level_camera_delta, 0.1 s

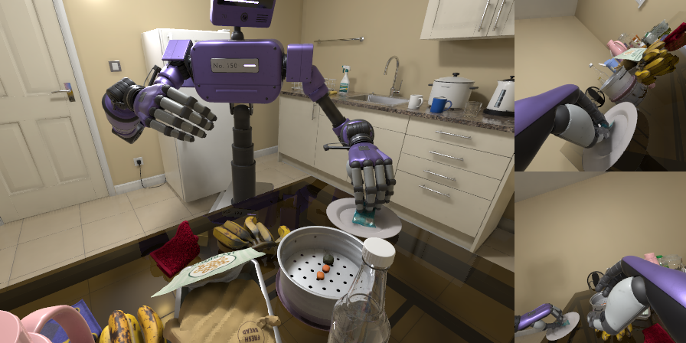R -158 185 778, 87 48 0, 21 -37 -90, 60, tips 26 39 217, 37 125 219, 7 125 219, -22 126 213, -49 129 191. L 366 473 741, 2 85 -52, 25 50 83, 0, tips 28 -71 218, 38 -96 221, 7 -89 220, -22 -88 213, -48 -92 191. Camera 1272, 0 42 91, 100 0 0

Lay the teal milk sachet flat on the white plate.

R500500500500500500499t500500500i500500500m500500500l500500500 L500500500500500500519t499520500i499483499m500477500r499474502l500477501
